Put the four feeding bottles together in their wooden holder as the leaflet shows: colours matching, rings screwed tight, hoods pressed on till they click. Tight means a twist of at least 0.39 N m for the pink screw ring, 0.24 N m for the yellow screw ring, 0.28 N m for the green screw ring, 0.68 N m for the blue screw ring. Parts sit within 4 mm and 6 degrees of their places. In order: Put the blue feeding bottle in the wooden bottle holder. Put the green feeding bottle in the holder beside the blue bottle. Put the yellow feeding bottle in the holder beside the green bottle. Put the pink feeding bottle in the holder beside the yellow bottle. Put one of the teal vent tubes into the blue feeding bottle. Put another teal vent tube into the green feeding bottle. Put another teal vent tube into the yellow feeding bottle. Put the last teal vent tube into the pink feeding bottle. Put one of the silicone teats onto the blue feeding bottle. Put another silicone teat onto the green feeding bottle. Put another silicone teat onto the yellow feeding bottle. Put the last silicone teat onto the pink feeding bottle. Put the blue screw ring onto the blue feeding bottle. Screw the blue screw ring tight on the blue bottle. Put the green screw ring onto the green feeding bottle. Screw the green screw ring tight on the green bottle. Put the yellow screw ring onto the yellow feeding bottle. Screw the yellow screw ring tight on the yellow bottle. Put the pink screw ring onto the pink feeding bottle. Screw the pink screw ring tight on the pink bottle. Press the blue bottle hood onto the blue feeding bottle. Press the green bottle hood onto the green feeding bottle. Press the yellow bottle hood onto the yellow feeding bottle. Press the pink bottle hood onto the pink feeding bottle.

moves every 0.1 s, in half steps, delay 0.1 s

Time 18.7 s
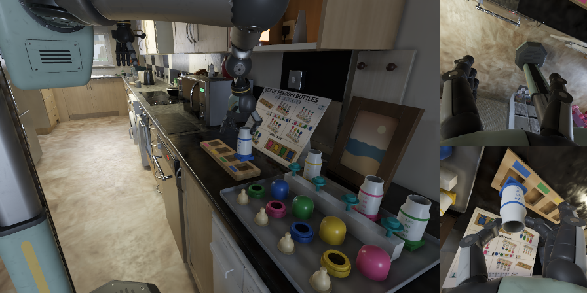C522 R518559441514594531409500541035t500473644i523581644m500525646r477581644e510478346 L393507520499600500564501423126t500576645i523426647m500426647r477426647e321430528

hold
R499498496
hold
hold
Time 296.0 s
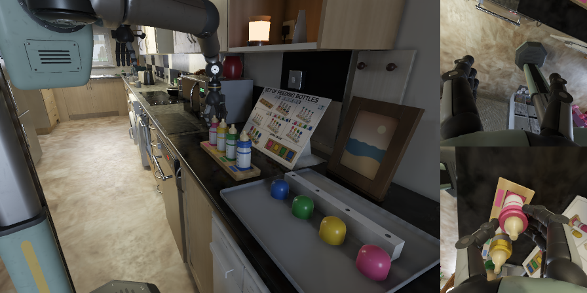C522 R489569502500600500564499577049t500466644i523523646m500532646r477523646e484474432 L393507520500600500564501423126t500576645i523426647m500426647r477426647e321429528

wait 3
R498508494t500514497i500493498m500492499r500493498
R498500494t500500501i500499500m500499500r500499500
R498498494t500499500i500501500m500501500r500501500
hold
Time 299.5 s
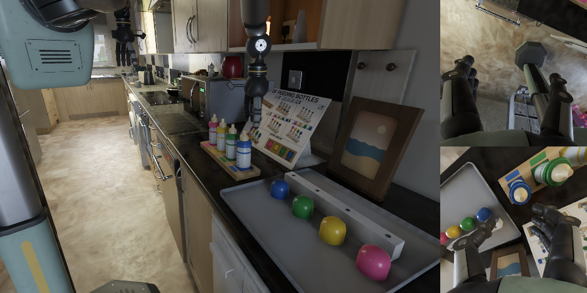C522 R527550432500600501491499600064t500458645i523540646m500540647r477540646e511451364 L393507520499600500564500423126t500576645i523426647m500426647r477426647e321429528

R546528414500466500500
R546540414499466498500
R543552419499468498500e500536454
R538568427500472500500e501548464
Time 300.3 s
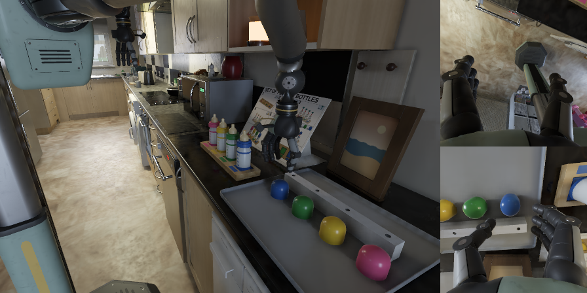C522 R543576404500600501457499590064t500458645i523540646m500540647r477540646e511467347 L393507520499600500564501423126t500576645i523426647m500426647r477426647e321429528

R499538496
R497516499
hold
R497498499
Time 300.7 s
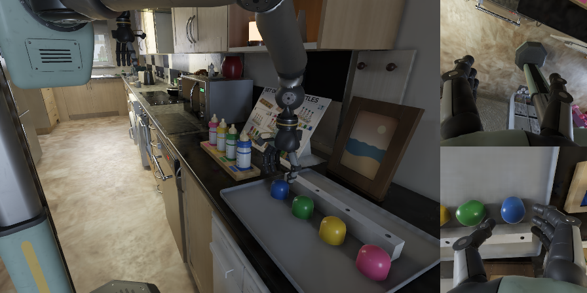C522 R543582404500600501457499590064t500458645i523540646m500540647r477540646e511470348 L393507520499600500564501423126t500576645i523426647m500426647r477426647e321429528

hold
hold
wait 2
R498498501
R497498503
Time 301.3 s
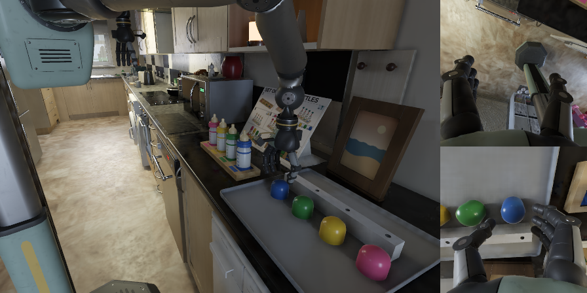C522 R543582404500600501457499590064t500458645i523540646m500540647r477540646e511470348 L393507520499600500564501423126t500576645i523426647m500426647r477426647e321429528

hold
hold
hold
R499514496
R500532494
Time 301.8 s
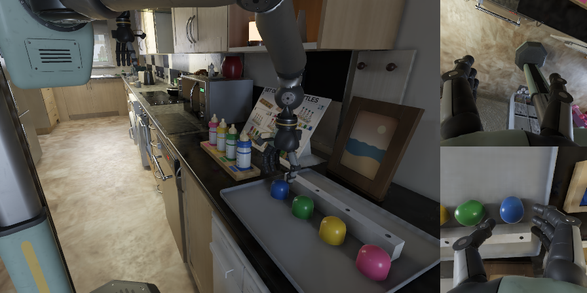C522 R543582404500600501457499590064t500458645i523540646m500540647r477540646e511471349 L393507520499600500564501423126t500576645i523426647m500426647r477426647e321429528

R499544496497500499500
R499544498
R499534498
R497524497
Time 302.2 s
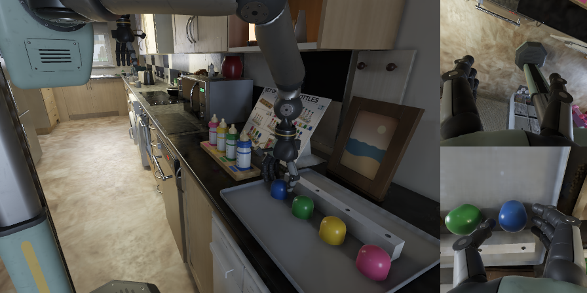C522 R543592403500600499457501590064t500458645i523540646m500540647r477540646e512475352 L393507520499600500564501423126t500576645i523426647m500426647r477426647e321429528

R497510499
hold
hold
hold
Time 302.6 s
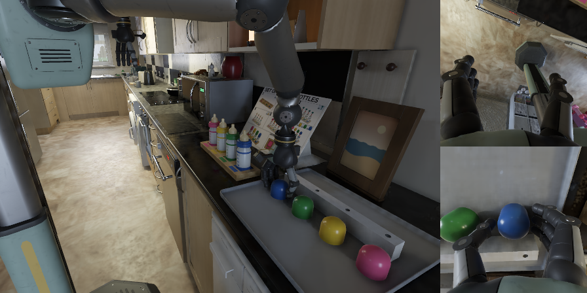C522 R543594403500600500457500590064t500458645i523540646m500540647r477540646e512476353 L393507520499600500564501423126t500576645i523426647m500426647r477426647e321429528

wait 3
Rt500503500i500497500m500497500r500497500
Rt500505500i500495500m500495500r500495500
Rm500495500r500495500
Rt500505500i500495500m500495500r500495500
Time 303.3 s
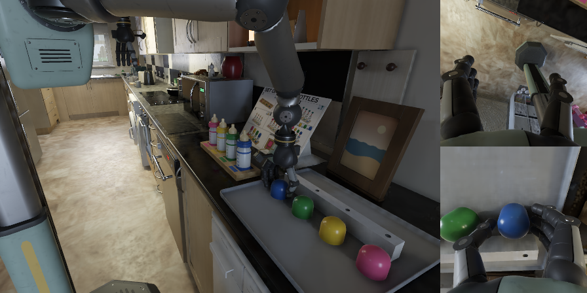C522 R543594403500600500457500590059t500461645i523537647m500537647r477537646e512476353 L393507520499600500564501423126t500576645i523426647m500426647r477426647e321429528

Rt500505500i500495500m500495500r500495500
Rt500505500i500495500m500495500r500495500
Rt500501500i500495500m500499500r500495500
Ri500495500r500495500
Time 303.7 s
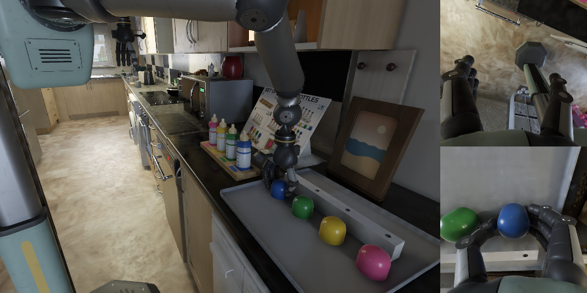C522 R543594403500600500457500590052t500465645i523532647m500534647r477531647e512476353 L393507520499600500564501423126t500576645i523426647m500426647r477426647e321429528

Rt500499500i500495500r500495500
Ri500495500r500495500
R497496499i500495500r500495500
R496476501i500495500r500495500
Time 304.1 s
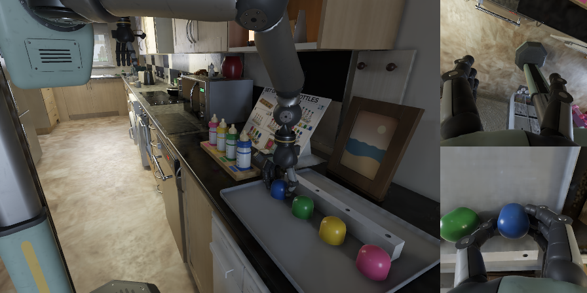C522 R543594403500600500457500590053t500464645i523526647m500534647r477526647e512476352 L393507520499600500564501423126t500576645i523426647m500426647r477426647e321429528

R492452509i500495500r500500499
R484430522i500499500r500499500e501464497
R473416534t500512498i500496499m500494499r500495499e503456501
R466410545t500522495i500491497m500489498r500489498e501458510
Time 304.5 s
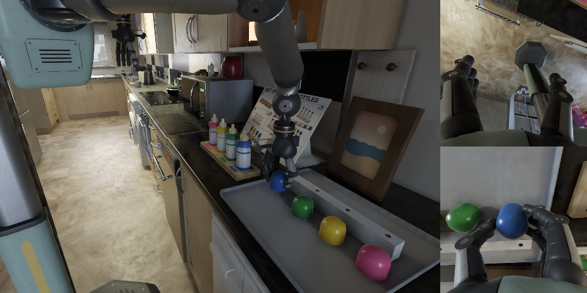C522 R541582407501600500457500590053t500463645i523524647m500533647r477525647e512469350 L393507520499600500564501423126t500576645i523426647m500426647r477426647e321429528

R462416552t500529491i500486495m500485496r500485495e502464520
R459424557e503468528
R458424560501500502500t500527491i500485495m500484496r500484495e502470533
R456426560t500526492e501468542
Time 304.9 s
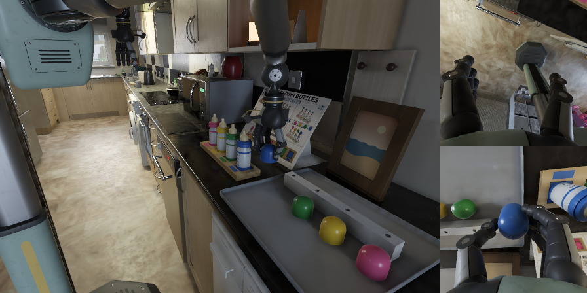C522 R533564418501600500457501590046t500467644i523522646m500531646r477522646e512461355 L393507520499600500564501423126t500576645i523426647m500426647r477426647e321429528

R455430563e500466546
R452436566i500486496e497460558
R453446563e494454559
R457462556e493466557
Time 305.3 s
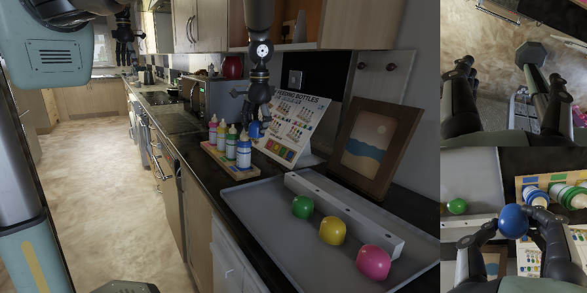C522 R523550432501600500457500590046t500468644i523521646m500531646r477522646e511452365 L393507520499600500564501423126t500576645i523426647m500426647r477426647e321429528

R466482545
R478502530
R491516511
R496514501
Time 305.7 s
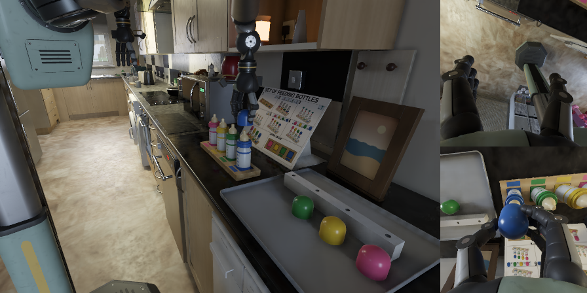C522 R517548441501600499457501590046t500468644i523520646m500531646r477521646e511451372 L393507520499600500564501423126t500576645i523426647m500426647r477426647e321429528

hold
hold
hold
hold
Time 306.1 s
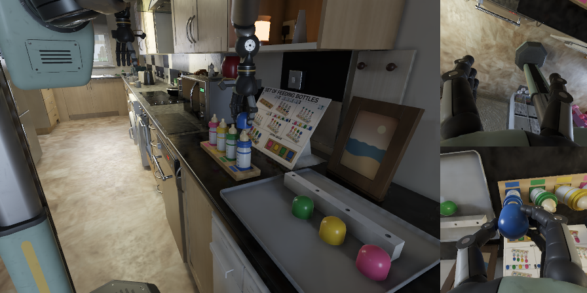C522 R517549441501600500457501590045t500468644i523520646m500530646r477521646e511452372 L393507520499600500564501423126t500576645i523426647m500426647r477426647e321429528

hold
hold
hold
R501500496
hold
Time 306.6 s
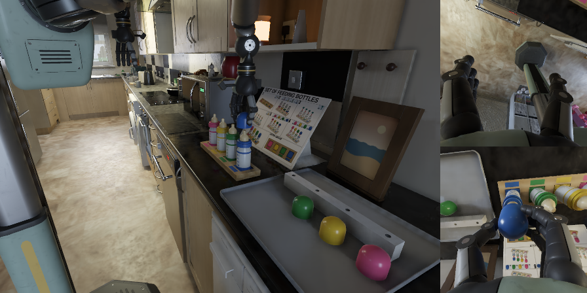C522 R517549441500600500457500590045t500468644i523520646m500530646r477521646e511452372 L393507520499600500564501423126t500576645i523426647m500426647r477426647e321429528

hold
hold
R499512498
R499528496
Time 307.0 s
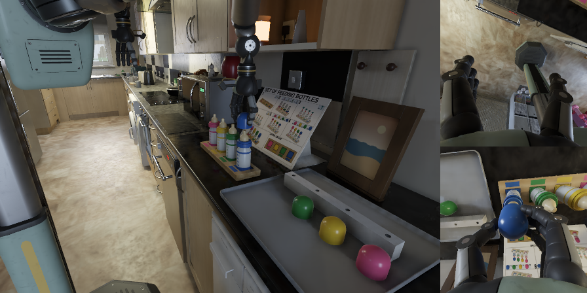C522 R517550441500600500457500590045t500468644i523520646m500530646r477521646e511453372 L393507520499600500564501423126t500576645i523426647m500426647r477426647e321429528

R499538496502500499500
R501540497
R499534498
R499524496
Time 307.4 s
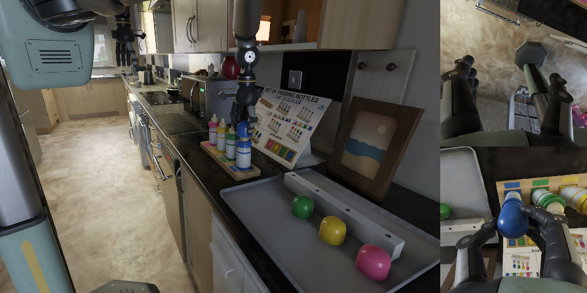C522 R518559441500600500457500590046t500467644i523521646m500531646r477521646e512457373 L393507520499600500564501423126t500576645i523426647m500426647r477426647e321429528

hold
R497502497
hold
hold
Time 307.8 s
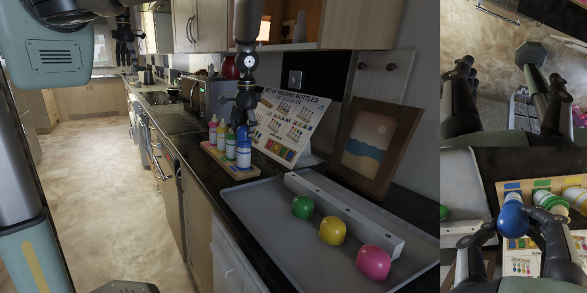C522 R517560441501600501457500590048t500466645i523521646m500532646r477522646e512458373 L393507520499600500564501423126t500576645i523426647m500426647r477426647e321429528

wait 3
R499500498
R499502498
R499506498
R499508498
R497510499
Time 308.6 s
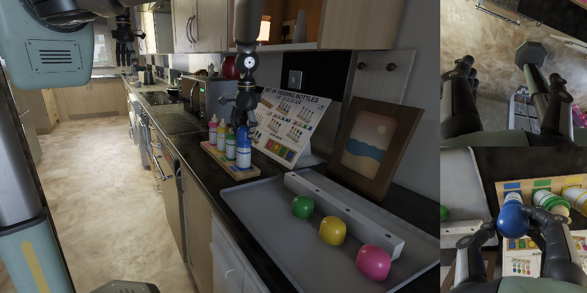C522 R518561441500600501457500590048t500466645i523521646m500532646r477522646e512459373 L393507520499600500564501423126t500576645i523426647m500426647r477426647e321429528

R497510499499500498500
R499508498
R499510496
R499514496
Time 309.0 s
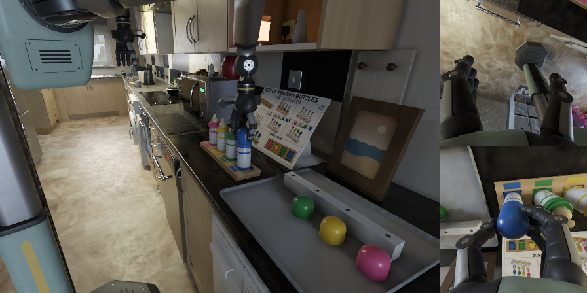C522 R517563441501600500457500590048t500466645i523521646m500532646r477522646e512460374 L393507520500600500564501423126t500576645i523426647m500426647r477426647e321429528

R499518496
R499518496
hold
hold
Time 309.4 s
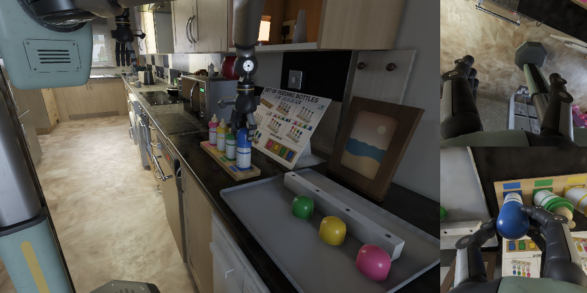C522 R517563441502600501457500590048t500465645i523520646m500531646r477521646e512460374 L393507520500600500564500423126t500576645i523426647m500426647r477426647e321429528

R501510496t500515497i500494498m500492499r500493498
R501502496t500501500i500500501m500500501r500500501
R499500496t500499500i500501500m500501500r500501500
R499500496
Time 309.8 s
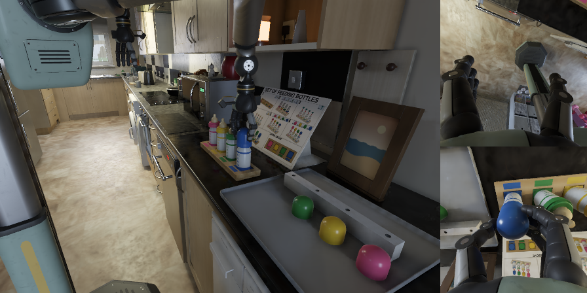C522 R518563441501600500457500590051t500464645i523522646m500533647r477523646e512460374 L393507520499600500564501423126t500576645i523426647m500426647r477426647e321429528

Rt500499500i500501500m500501500r500501500e499496504
Rm500501500
R499498496t500496500i500506500m500505500r500506500
Rt500491500i500515500m500509500r500515500
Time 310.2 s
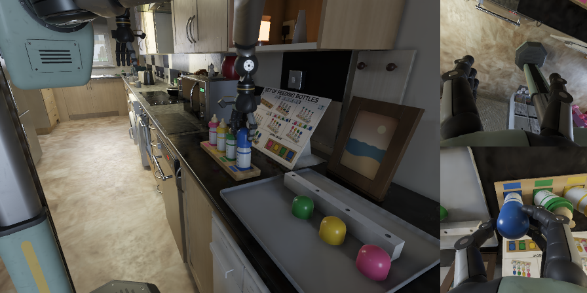C522 R517563441501600500457500590055t500462645i523523646m500534647r477524646e512459374 L393507520499600500564501423126t500576645i523426647m500426647r477426647e321429528

Ri500521500r500521500
Rt500495500m500504500r500516500
R497494499t500499500i500507500r500506500
R497474499t500502500i500500501m500499500r500499500
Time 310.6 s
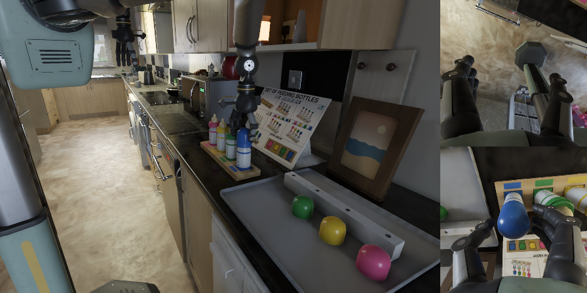C522 R518563441501600500457500590068t500456645i523542646m500541647r477543647e512459374 L393507520499600500564501423126t500576645i523426647m500426647r477426647e321429528

R499452498t500503500
R500440494
R506442486i500499500m500499500
R521458462e497476465
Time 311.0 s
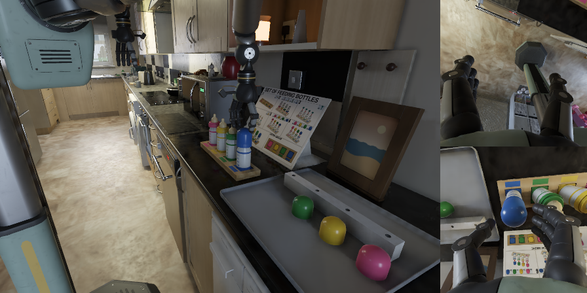C522 R518552440502600500457500590065t500458645i523540647m500541647r477540647e512454370 L393507520499600500564501423126t500576645i523426647m500426647r477426647e321429528

R538478435e498486448
R549496417501502502500e499502431
R552512408e498512427
R554522405e496518434
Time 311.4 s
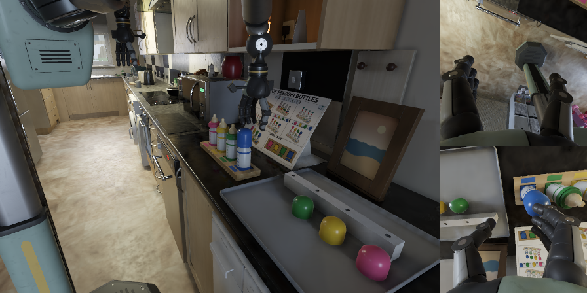C522 R528550424501600501458499591065t500458645i523540647m500540647r477540647e511453356 L393507520500600500564500423126t500576645i523426647m500426647r477426647e321429528

R554528407e494520441
R551534410e493520446
R548538413
R548544415498500501500
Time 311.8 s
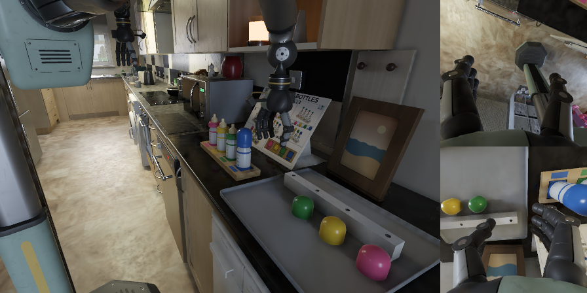C522 R539558404500600501458499591065t500458645i523540647m500540647r477540647e509458342 L393507520499600500564501423126t500576645i523426647m500426647r477426647e321429528

R547548418
R545554418e494538468
R540558428
R532564437e498542488
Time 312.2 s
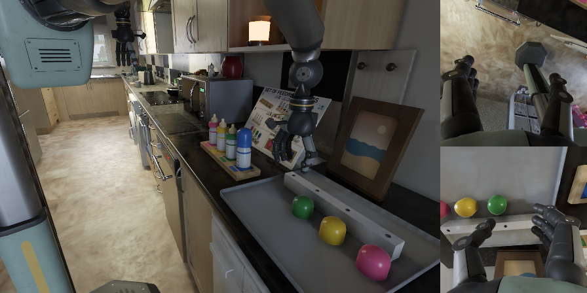C522 R550570387499600500458499591065t500458645i523540647m500540647r477540647e507465336 L393507520499600500564501423126t500576645i523426647m500426647r477426647e321429528

R524558457
R512548473
R505532490
R499518496
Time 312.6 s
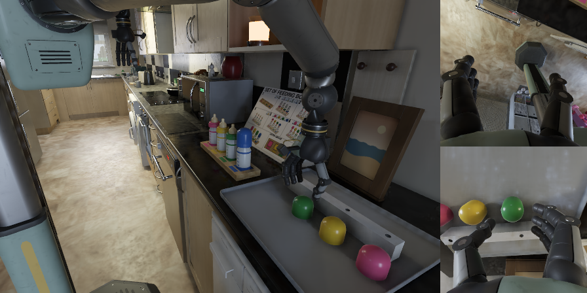C522 R554581381499600500458499591065t500458645i523540647m500540647r477540647e508471336 L393507520499600500564501423126t500576645i523426647m500426647r477426647e321429528

hold
hold
hold
hold
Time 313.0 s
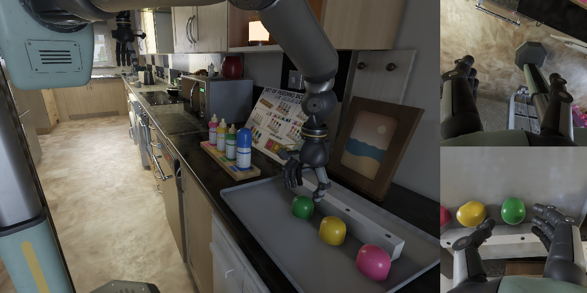C522 R553582381499600501458499591065t500458645i523540647m500540647r477540647e508471336 L393507520499600500564501423126t500576645i523426647m500426647r477426647e321429528

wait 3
R496496501
hold
R496496501
hold
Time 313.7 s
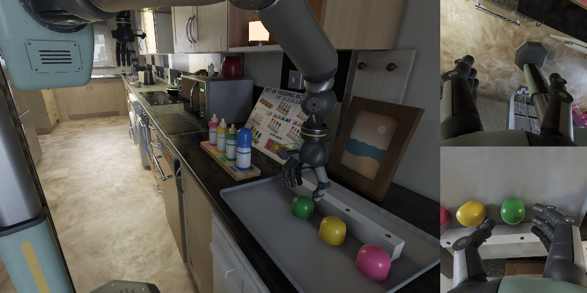C522 R553581381499600500458499591065t500458645i523540647m500540647r477540647e508471336 L393507520499600500564501423126t500576645i523426647m500426647r477426647e321429528

R498498501
R500502500
R499516498499498498500
R501530496
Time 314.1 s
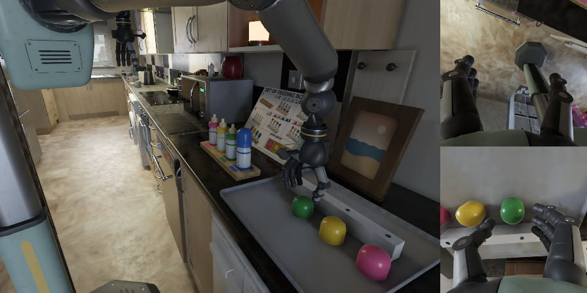C522 R554583381500600500457500590065t500458645i523540647m500540647r477540647e508472337 L393507520499600500564501423126t500576645i523426647m500426647r477426647e321429528

R501542496
R499546498
R497538499
R497524499499500498500
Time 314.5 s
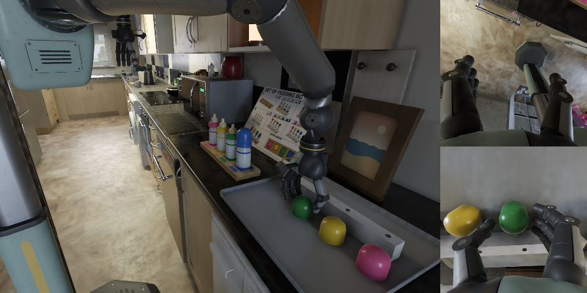C522 R554593381500600500457500590065t500458645i523540647m500540647r477540647e509476340 L393507520499600500564501423126t500576645i523426647m500426647r477426647e321429528

R497510499
hold
hold
hold
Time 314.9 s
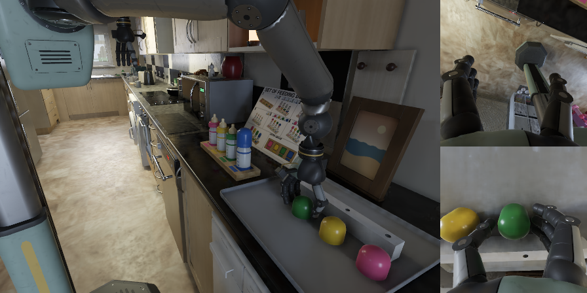C522 R554594381501600500457500590065t500458645i523540647m500540647r477540647e509477340 L393507520499600500564501423126t500576645i523426647m500426647r477426647e321429528

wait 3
R498498501t500504500i500496500m500497500r500497500
R498498501501500502500t500505500i500495500m500495500r500495500
Rt500505500i500495500m500495500r500495500
Rt500505500i500495500m500495500r500495500
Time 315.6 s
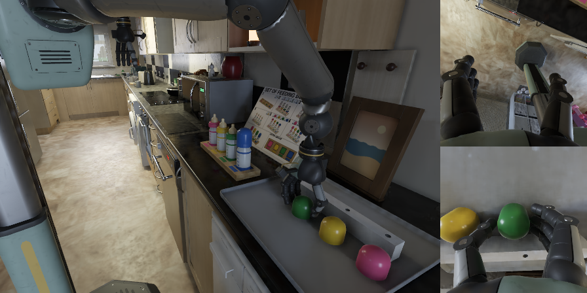C522 R554594381500600500457500590057t500462645i523536647m500537647r477537647e509477341 L393507520499600500564501423126t500576645i523426647m500426647r477426647e321429528

Rt500505500i500495500m500495500r500495500
Rt500505500i500495500m500495500r500495500
Rt500501500i500495500m500499500r500495500
Rt500499500i500494500r500495500
